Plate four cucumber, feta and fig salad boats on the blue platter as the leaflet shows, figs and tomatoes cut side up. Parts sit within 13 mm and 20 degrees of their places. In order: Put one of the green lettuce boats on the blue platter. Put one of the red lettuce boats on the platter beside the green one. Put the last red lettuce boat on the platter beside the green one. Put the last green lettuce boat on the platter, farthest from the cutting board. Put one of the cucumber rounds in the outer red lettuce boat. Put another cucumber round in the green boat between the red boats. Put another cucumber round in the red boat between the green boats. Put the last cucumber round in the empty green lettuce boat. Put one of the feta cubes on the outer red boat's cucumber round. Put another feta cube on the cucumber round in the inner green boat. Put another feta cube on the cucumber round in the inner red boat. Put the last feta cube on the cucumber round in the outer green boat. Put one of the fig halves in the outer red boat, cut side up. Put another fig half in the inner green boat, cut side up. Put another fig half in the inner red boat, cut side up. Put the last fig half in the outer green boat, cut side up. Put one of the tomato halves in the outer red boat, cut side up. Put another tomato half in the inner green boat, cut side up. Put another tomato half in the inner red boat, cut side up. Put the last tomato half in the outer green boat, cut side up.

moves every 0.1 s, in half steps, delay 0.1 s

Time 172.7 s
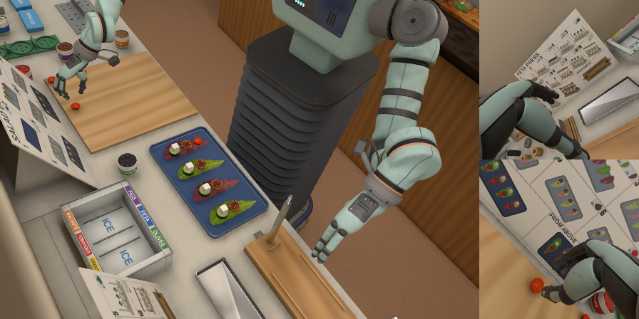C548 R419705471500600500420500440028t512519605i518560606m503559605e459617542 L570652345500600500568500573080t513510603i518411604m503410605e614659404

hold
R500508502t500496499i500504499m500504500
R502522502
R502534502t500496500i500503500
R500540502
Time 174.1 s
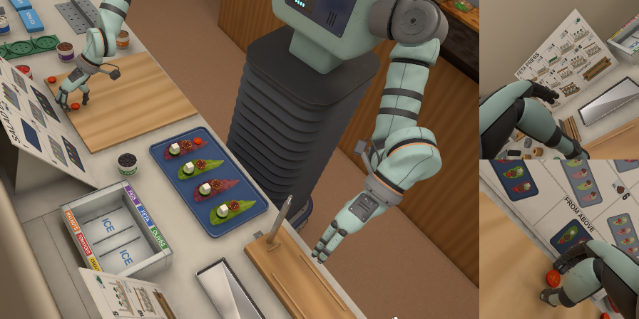C548 R419716472500600500420500440033t512516605i518561606m503562605e460626539 L570652345500600500568500573080t513510603i518411604m503410605e614659404

Rt500502500i500498500m500499500
Rt500506498i499496498m500499499
Rt501507498i499496498
R502494502t501506499
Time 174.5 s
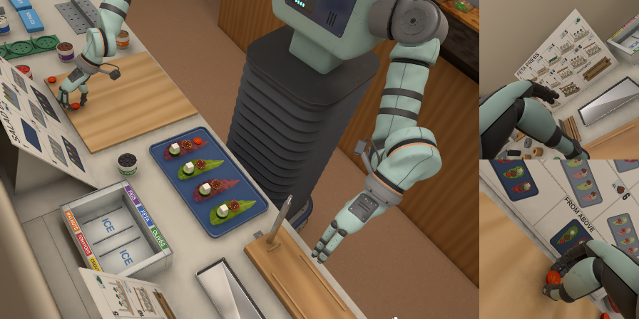C548 R419716472500600500420500440020t513524604i518555605m503557605e460626539 L570652345500600500568500573080t513510603i518411604m503410605e614659404

R502476502t500503500i500497500
R506456499
R523434493500490500500t500503499m500499500
R548422485500480500500t500505499i500496499m500498500e491442520
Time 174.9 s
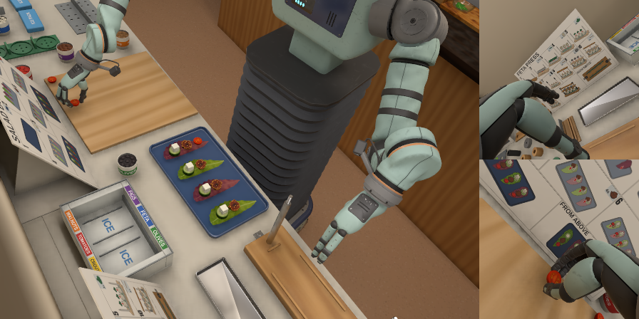C548 R420710471500600500421500439019t512524605i518555605m503556605e459619542 L570652345500600500568500573080t513510603i518411604m503410605e614659404

R581442474500472500500t501506499e496456515
R608468464500464500500i500495499e498482502
R621486460502460498500t501507499m500497500e499496490
R623498459502456498500t501507498e499506482
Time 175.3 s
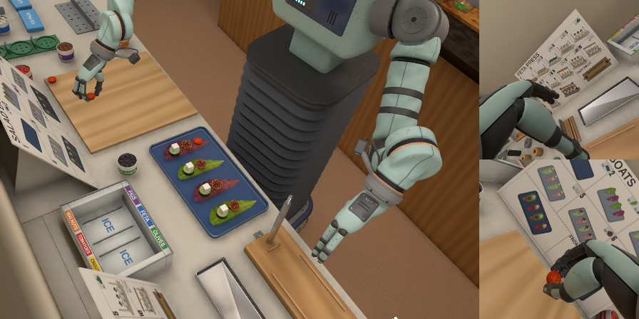C548 R436700466499600499434499424018t512524605i518554605m503556605e459614544 L570651345500600500568500573080t513510603i518411604m503410605e614658404

R621498458500454500500m500497499e500508474
R623498457500452498500e500510462
R623498457500450498500e501510453
R625498459500450498500e502508447
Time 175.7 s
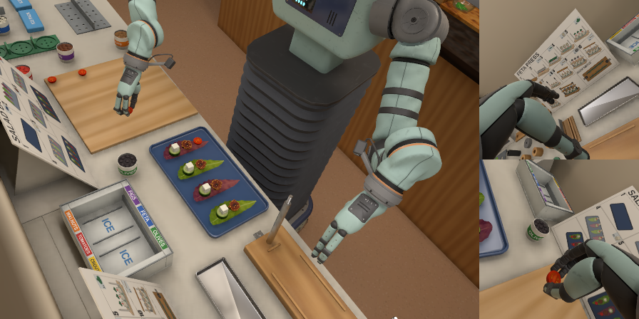C548 R466700455499600500468500405018t513524604i518554605m503555605e459616537 L570652345500600500568500573080t513510603i518411604m503410605e614659404

R623496459500450498500e505506441
R621498460500452500500e510506430
R621498458500456500500
R621500460500458498500t500506499
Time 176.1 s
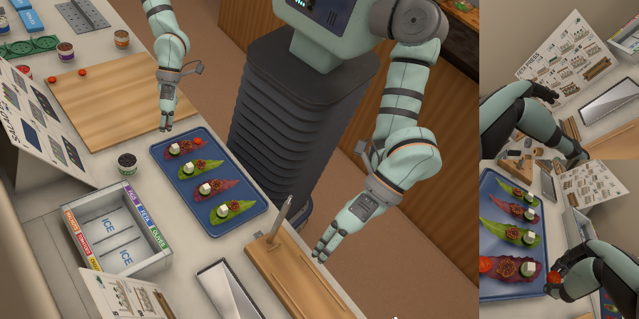C548 R493700446499600500505500400018t513524604i518554605m503555605e461618522 L570652345500600500568500573080t513510603i518411604m503410605e614659404

R616506463500462498500t500507498
R602514467500470500500
R567526478500478500500
R533534491500486498500
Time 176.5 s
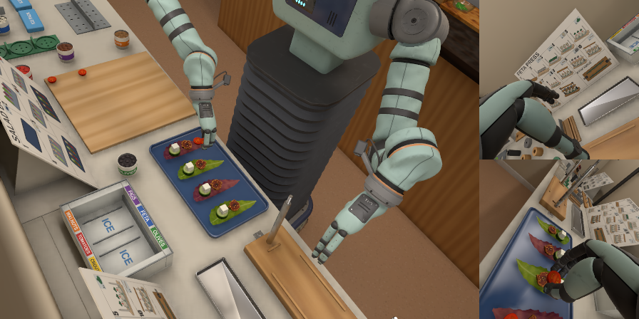C548 R515702438499600500529500404018t512524604i518554605m503555605e466621509 L570652344500600500568500573080t513510603i518411604m503410605e614659404

R510524501
R503506504t501506499
Rt500505499i500497499m500498499
hold
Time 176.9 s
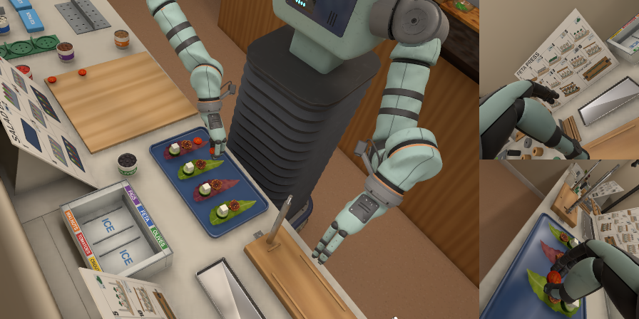C548 R519707437500600500535500406018t512524604i518554605m503555605e469625505 L570652344500600500568500573080t513510603i518411604m503410605e614659404

hold
hold
R498498502
hold
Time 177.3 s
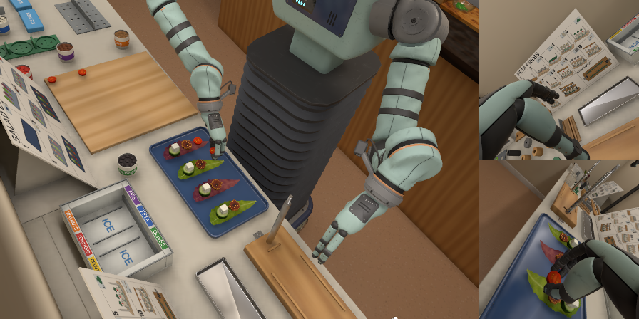C548 R519707437500600500535500406018t512524604i518554605m503555605e469625506 L570652344500600500568500573080t513510603i518411604m503410605e614659404

R499496504
hold
hold
hold
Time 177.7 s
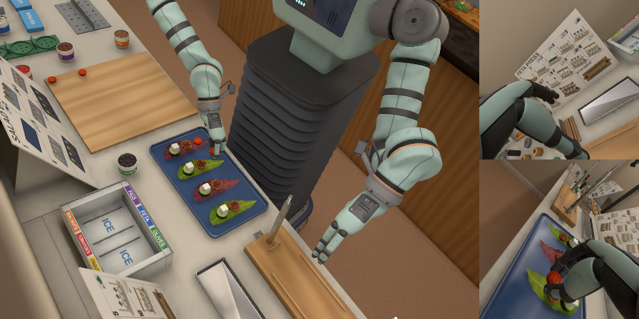C548 R519707437500600500535500406018t512524604i518554605m503555605e468625506 L570652344500600500568500573080t513510603i518411604m503410605e614659404

R500508500
R502518500
R502528502
R502534502e511524494
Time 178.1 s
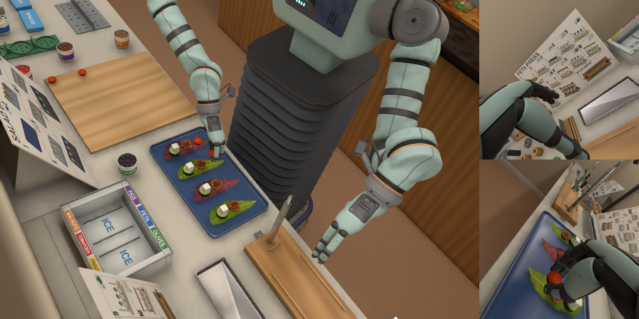C548 R519712437500600500535500406018t512524604i518554605m503555605e470628506 L570652344500600500568500573080t513510603i518411604m503410605e614659404

R502528500e511518492
R502520502
R501510504
hold
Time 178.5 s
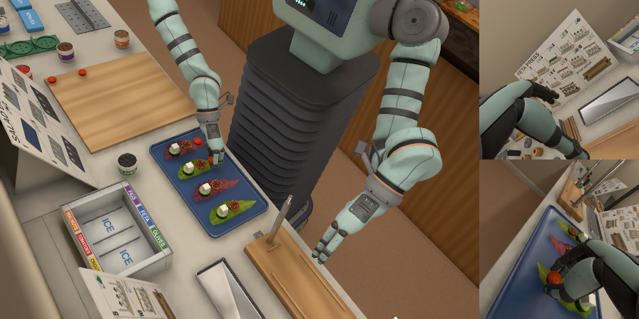C548 R519717437500600500535500406018t512524604i518554605m503555605e471631505 L570652344500600500568500573080t513510603i518411604m503410605e614659404

hold
Rt501504500m500499500
R500498502t500501500i500499500
Rt500499500i500501500m500501500
R500498502i500502500m500501500
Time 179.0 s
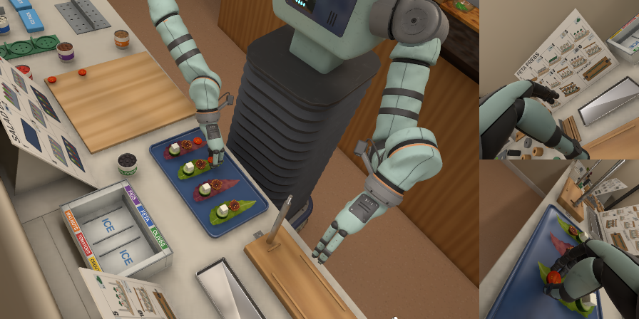C548 R519717437500600500535500406019t512523605i518554605m503555605e471632505 L570652344500600500568500573080t513510603i518411604m503410605e614659404

Rt500499500i500502500m500502500
R500494502t500498500i500503500m500503500
R500480502t500497500i500503500m500503500
R497460505i500503500
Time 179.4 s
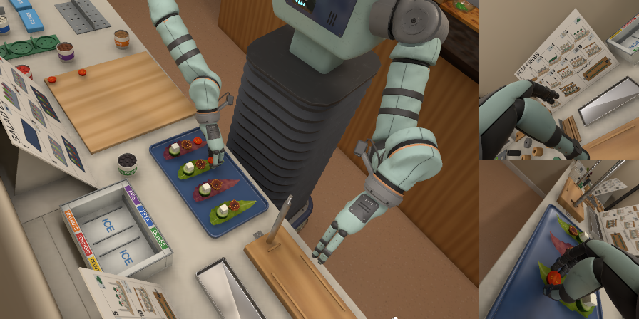C548 R519716437500600500535500406024t512521605i518557605m503558605e471631505 L570652344500600500568500573080t513510603i518411604m503410605e614659404

R486436512500508500500
R469424525500516500500t501499500
R442440545500524500500
R416462561500530500500e464468584
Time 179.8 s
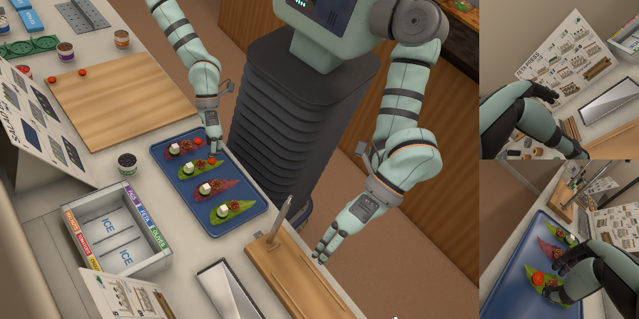C548 R514703440500600500527500404028t512519605i518559605m503560605e464622514 L570652344500600500569500573080t513510603i518411604m503410605e614659404

R403482571500534500500e470476595
R400494574500538500500e480486598
R401498571500540500500
R401498569500542500500
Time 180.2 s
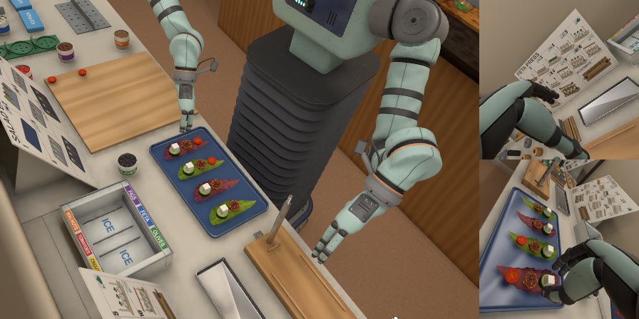C548 R492699455500600499499499400028t513519605i518559605m503560605e459618536 L570652345500600500569500573080t513510603i518411604m503410605e614658404

R403500571500542500500
R403498571500544500500
R401498569500546500500e505476564
R401498569500546502500
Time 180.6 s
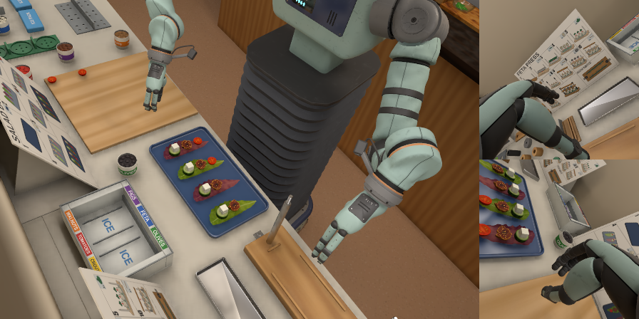C548 R473700468500600499471499404028t513519605i518559605m503560605e459616550 L570652345500600500569500573080t513510603i518411604m503410605e614659404

R403496569502544502500
R401496569500542500500
R403498571500542500500
R403498571500542502500
